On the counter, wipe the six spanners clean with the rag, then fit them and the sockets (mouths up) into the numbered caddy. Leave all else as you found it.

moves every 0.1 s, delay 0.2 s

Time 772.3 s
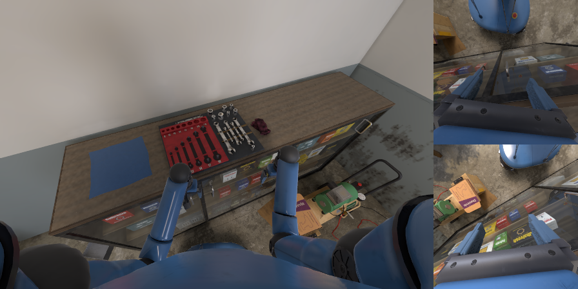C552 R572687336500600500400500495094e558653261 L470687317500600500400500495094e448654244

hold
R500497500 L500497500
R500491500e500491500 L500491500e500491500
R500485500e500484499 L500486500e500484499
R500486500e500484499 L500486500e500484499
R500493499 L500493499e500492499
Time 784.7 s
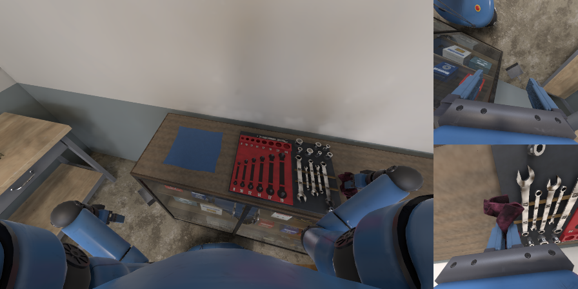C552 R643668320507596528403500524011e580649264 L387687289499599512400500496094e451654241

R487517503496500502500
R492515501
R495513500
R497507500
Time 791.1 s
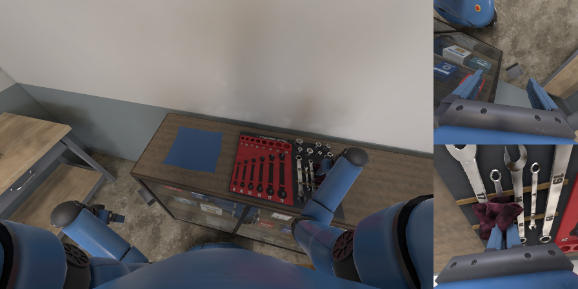C552 R629679336505598520403500524011e575649269 L387687289499599512400500496094e451654240

R495503477
R499503495
R503503513
R507503527
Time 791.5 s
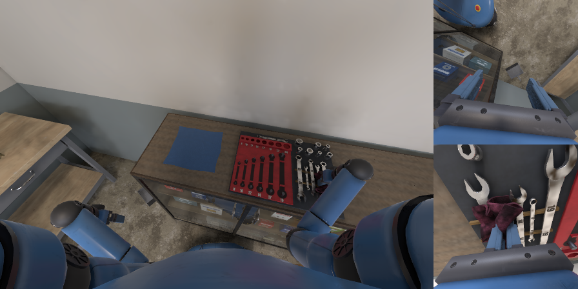C552 R627679327505598520403500524011e572651264 L387687290499599512400500496094e451654241

R509503534
R508503531
R506502524
R503502513
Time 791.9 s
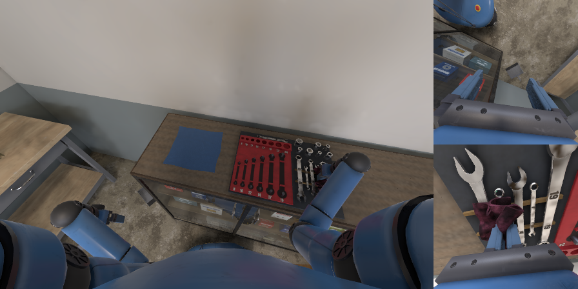C552 R629679338505598519403500524011e577648272 L387687289499599512400500496094e451654241

hold
hold
hold
R500492501
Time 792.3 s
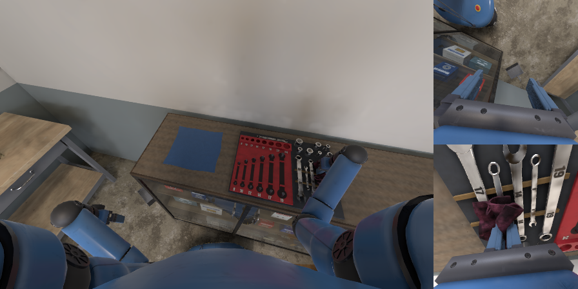C552 R631679343505598520403500524011e579647274 L387687289499599512400500496094e451654241

R497483502
R487488509
R477500514
R482511510
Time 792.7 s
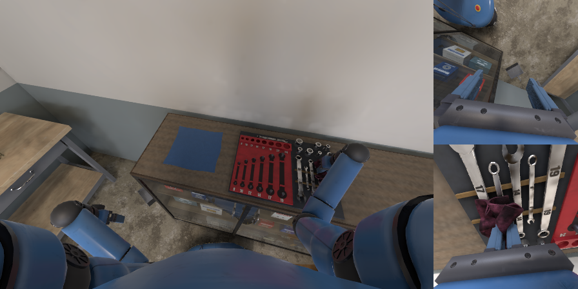C552 R629674344505598520403500524011e578647275 L387687289499599512400500496094e451654240

R493515502
R497511489
R495505476
R492504464
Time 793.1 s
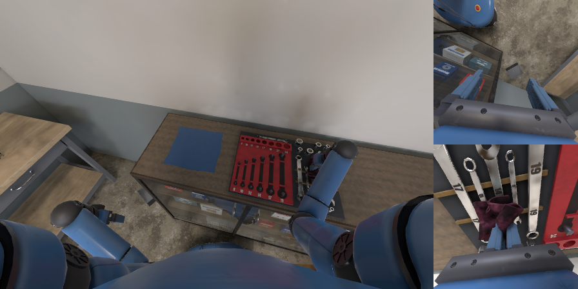C552 R623678347505598520403500524011e576648273 L387687289499599512400500496094e451654240

R490504458
R491504461
R493504471
R499504494
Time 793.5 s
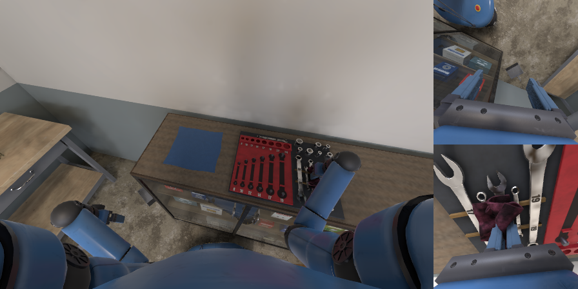C552 R620678332505598521403500524011e568652262 L387687289499599512400500496094e451654241

R504504517
R509504534
R511504542
R510504539
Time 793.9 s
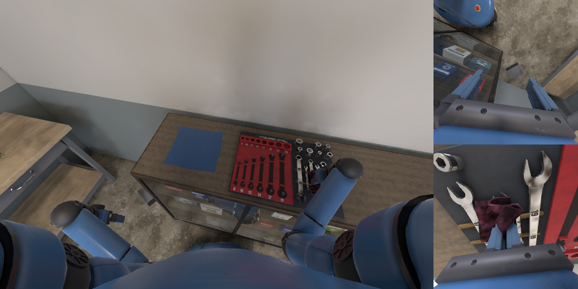C552 R620678333505598520403500524011e571651267 L387687290499599512400500496094e452654241

R506503528
R501503505
R496503483
R492504466
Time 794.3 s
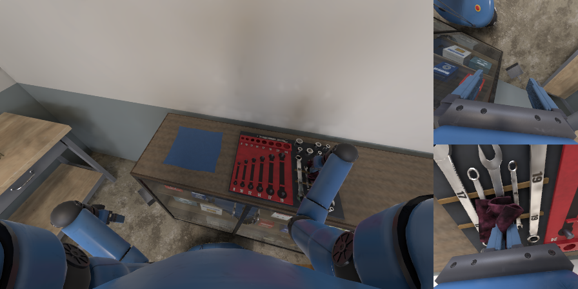C552 R623678346505598519403500524011e575648273 L387687289499599512400500496094e451654240

R490504458
R491503460
R493504471
R499504495
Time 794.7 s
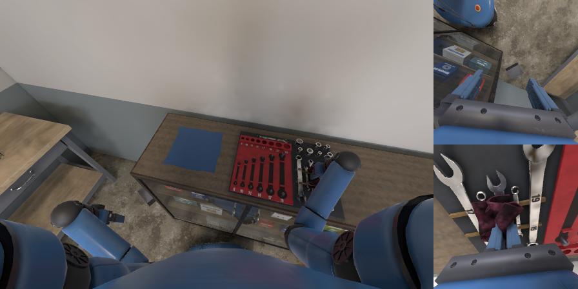C552 R620678332505598520403500524011e569652262 L387687289499599512400500496094e451654241

R504504517
R508504534
R511504542
R510504539
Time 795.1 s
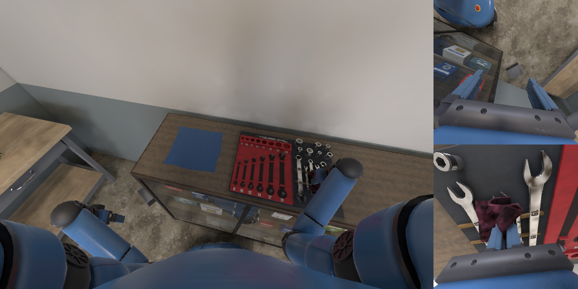C552 R620679333505598520403500524011e571651267 L387687290499599512400500496094e451654241

R507502530
R504493516
R499485504
R485489493
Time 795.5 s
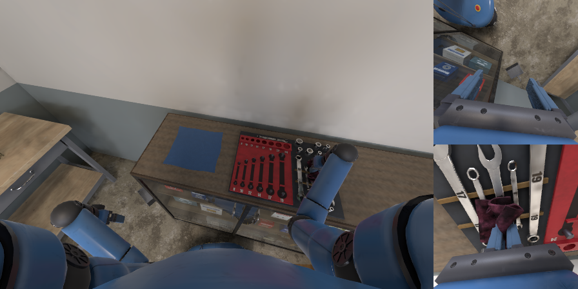C552 R623678347505598519403500524011e576647275 L387687289499599512400500496094e451654240

R474499485
R479510488
R492515494
R498512492
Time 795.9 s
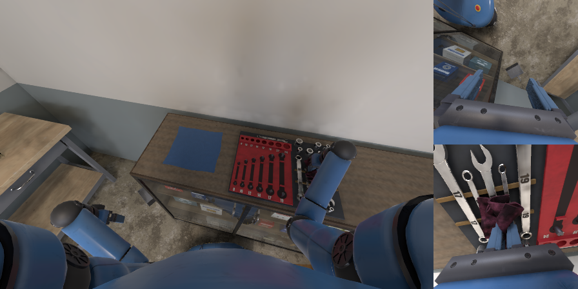C552 R616676343505598520403500524011e571650270 L387687289499599512400500496094e451654240

R498505486
R495504477
R493504472
R493503473
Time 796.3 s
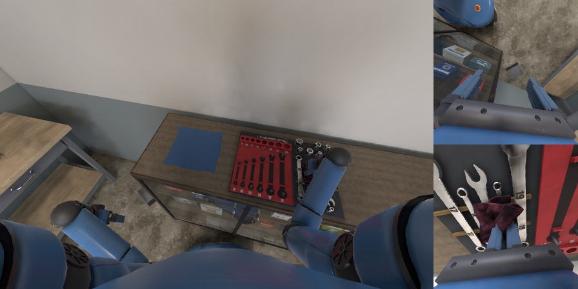C552 R615679339505598520403500524011e568651265 L387687289499599512400500496094e451654240

R495503480
R498504496
R502504512
R506503523
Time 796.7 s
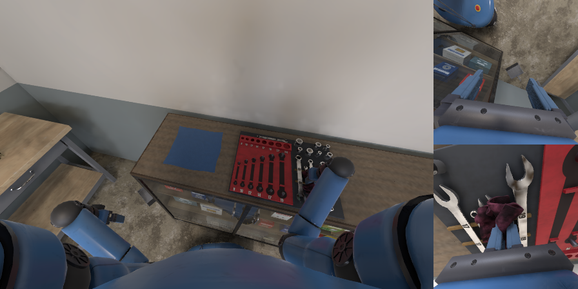C552 R613679330505598520403500524011e565653260 L387687290499599512400500496094e451654241

R507504529
R506503527
R504503520
R501503504
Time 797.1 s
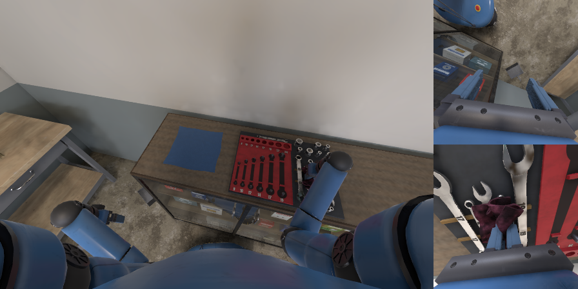C552 R615679339505598519403500524011e570651268 L387687289499599512400500496094e451654241

R497503489
R494504477
R493503471
R493503473
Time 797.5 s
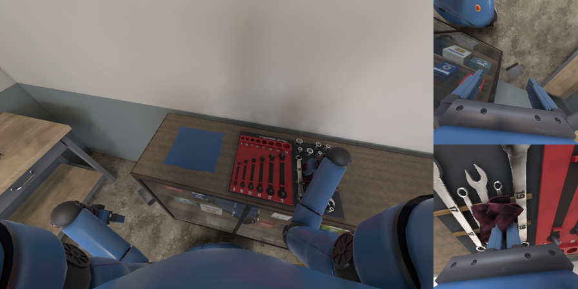C552 R614679337505598520403500524011e568651265 L387687289499599512400500496094e451654240

R495504481
R499504497
R503503512
R505503523
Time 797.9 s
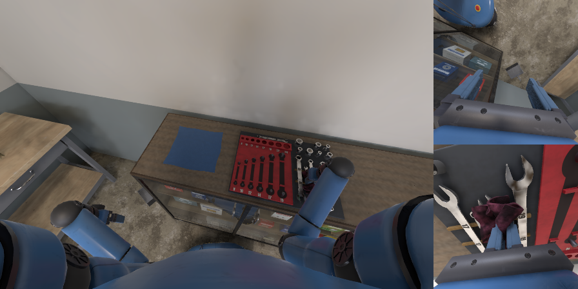C552 R612679330505598520403500524011e565653260 L387687290499599512400500496094e451654241

R507504529
R507503527
R505503520
R502503511
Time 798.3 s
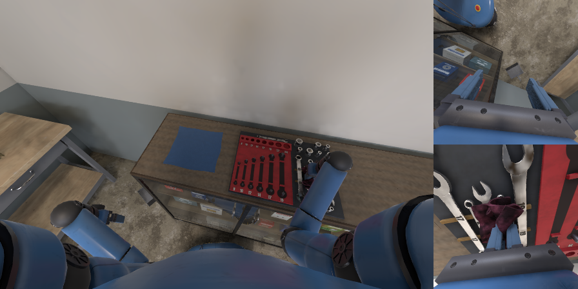C552 R615679339505598519403500524011e570651268 L387687289499599512400500496094e451654241

hold
hold
R498503494
R496503486
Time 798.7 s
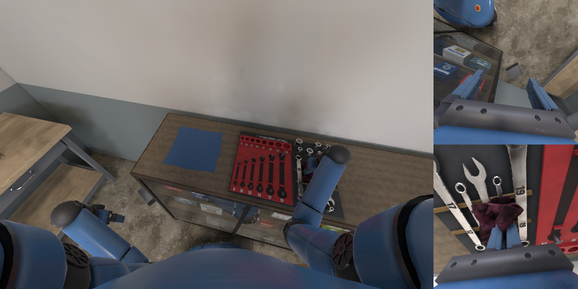C552 R616679343505598520403500524011e571650270 L387687289499599512400500496094e451654241

R494503477
R493503471
R493503473
R495503481
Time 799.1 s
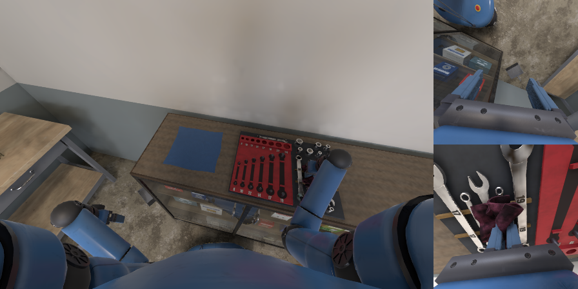C552 R614679336505598520403500524011e567652262 L387687289499599512400500496094e451654240

R499504496
R503504512
R505503523
R506503529
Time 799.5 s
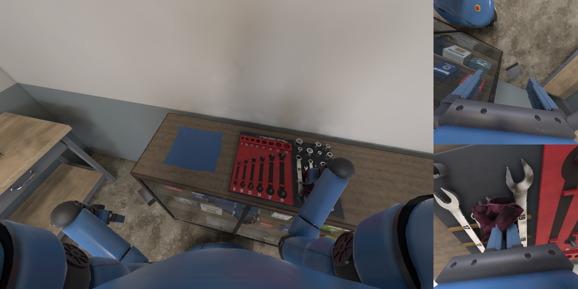C552 R613679331505598520403500524011e566652262 L387687290499599512400500496094e451654241

R506503527
R505502521
R503493511
R499484506
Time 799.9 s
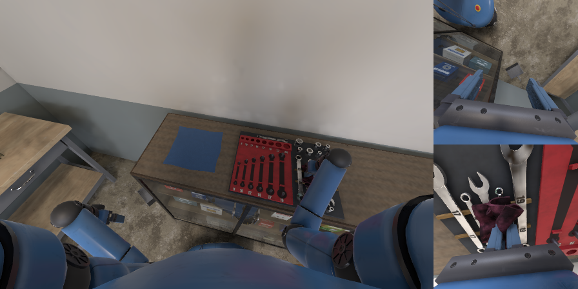C552 R615679341505598519403500524011e571650269 L387687289499599512400500496094e451654241

R487487516
R477497526
R482509520
R493515506
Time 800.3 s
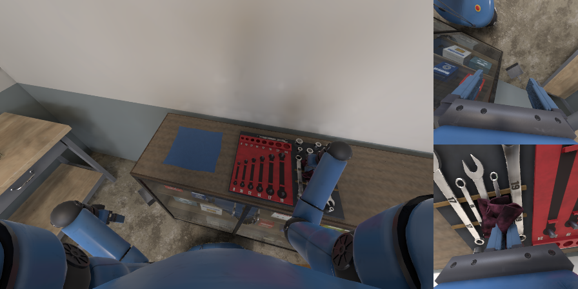C552 R611675347505598519403500524011e571649274 L387687289499599512400500496094e451654241

R497512489
R495504476
R492504464
R490504457
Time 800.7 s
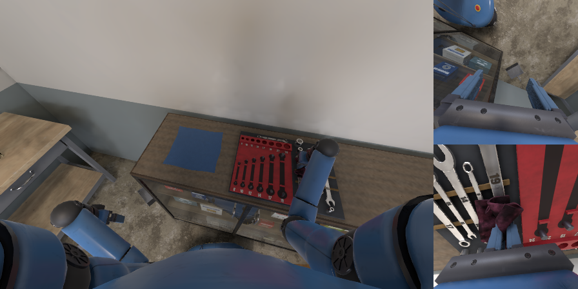C552 R608678348505598520403500524011e568650269 L387687289499599512400500496094e451654240

R491504461
R493503472
R499504495
R505504517
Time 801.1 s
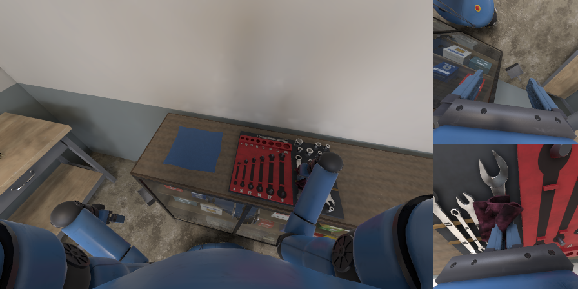C552 R604678333505598521403500524011e562653258 L387687290499599512400500496094e451654241

R509504533
R510504542
R510504539
R507503528
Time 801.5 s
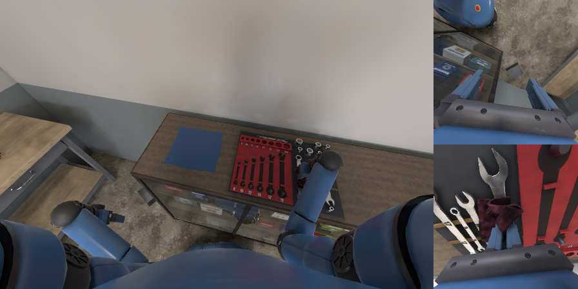C552 R606678341505598519403500524011e567651268 L387687290499599512400500496094e451654241

R501503505
R496504483
R492504465
R490504457
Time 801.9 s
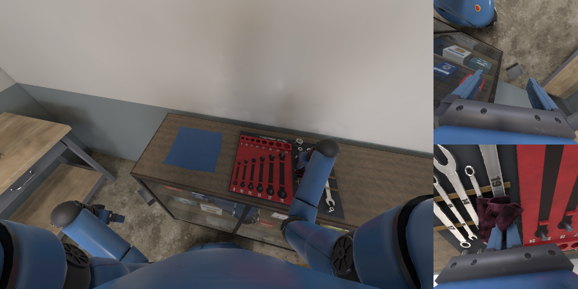C552 R608678348505598520403500524011e568650269 L387687289499599512400500496094e451654240

R491503460
R494503471
R499504495
R504504517
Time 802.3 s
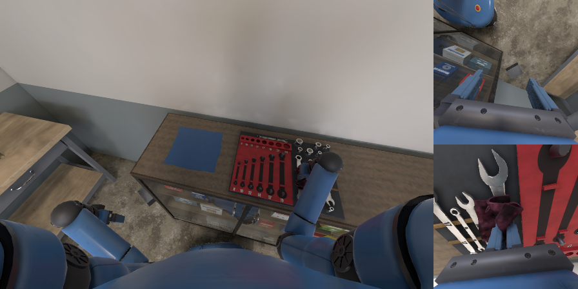C552 R604678332505598520403500524011e562653258 L387687290499599512400500496094e451654241

R509504534
R511504542
R510504539
R507503530
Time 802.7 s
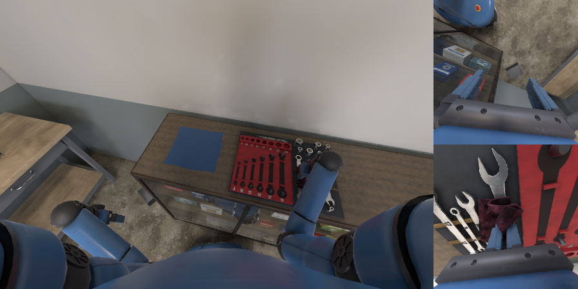C552 R606678341505598519403500524011e568651268 L387687290499599512400500496094e451654241

R504503516
hold
hold
hold
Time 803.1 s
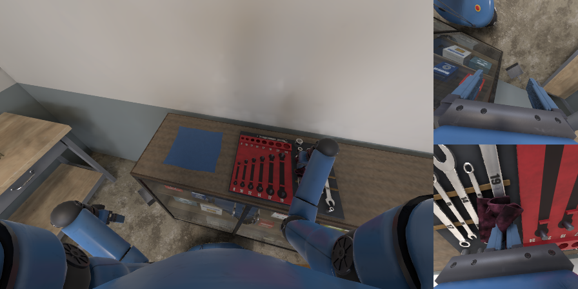C552 R609678351505598519403500524011e570649274 L387687289499599512400500496094e451654240

R501490502503500499500
R501475502506500499500
R501462503509500498500
R500456504510498497500
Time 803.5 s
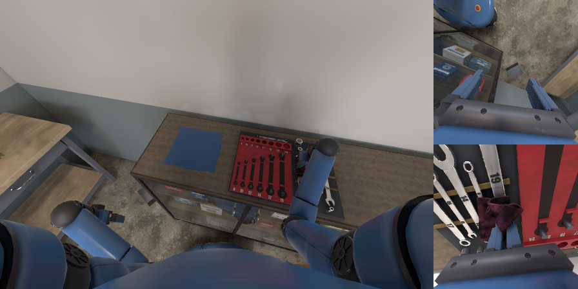C552 R609673351506597524403500524011e570649273 L387687289499599512400500496094e451654240

R496461513508488498500
R493472523505478498500
R491486530501472498500
R489497533497469498500
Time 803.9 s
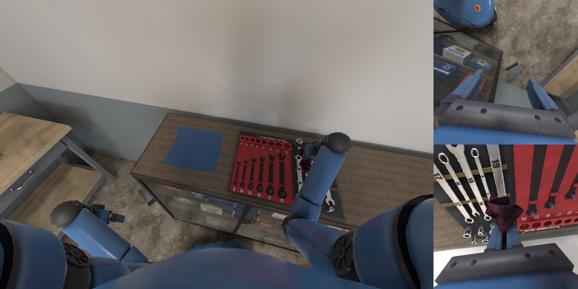C552 R608658356505593536401501512011e573647278 L387687290499599512400500496094e451654241

R489500533496467497500
R489500532497467497500
R489500531497468498500
R489499530497468498500
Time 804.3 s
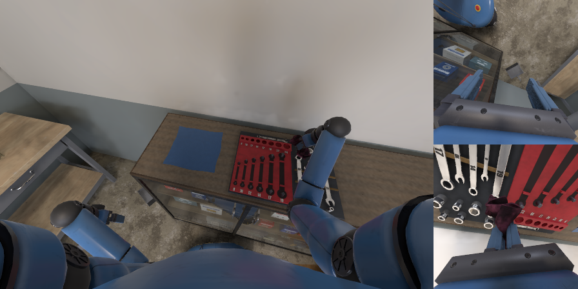C552 R603656369493595531406504466011e577640291 L387687289499599512400500496094e451654240

R490499530497467498500
R490500530497467497500
R491501530496468497500
R491503530496469497500
